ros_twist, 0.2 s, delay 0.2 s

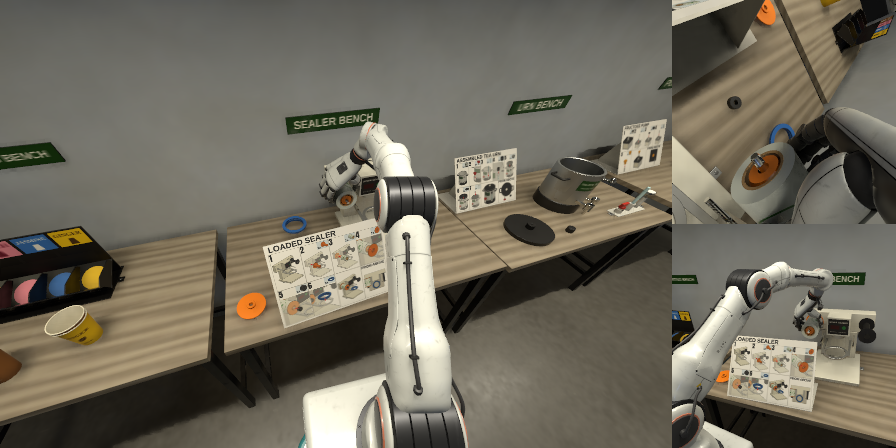R 828 -67 245, 47 -20 -86, -10 96 -28, 82, tips 22 18 177, 30 121 178, 6 121 178, -18 117 172, -39 118 155. Base. Camera 24 138 829, 72 -16 -67, -21 -98 0

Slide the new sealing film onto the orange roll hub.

twist: {linear: {x: -0.002, y: 0.001, z: -0.001}, angular: {x: 0.00, y: 0.00, z: 0.00}}
gripper: {position: 0.086}
thumb: {thumb_x: 0.003, thumb_y: -0.012, thumb_z: 0.001}
index: {index_x: 0.001, index_y: 0.015, index_z: 0.000}
middle: {middle_x: 0.000, middle_y: 0.014, middle_z: 0.000}
ring: {ring_x: 0.000, ring_y: 0.013, ring_z: 0.000}
little: {little_x: 0.000, little_y: 0.013, little_z: 0.000}
cmd_vel: {linear: {x: 0.000, y: 0.000}, angular: {z: 0.00}}
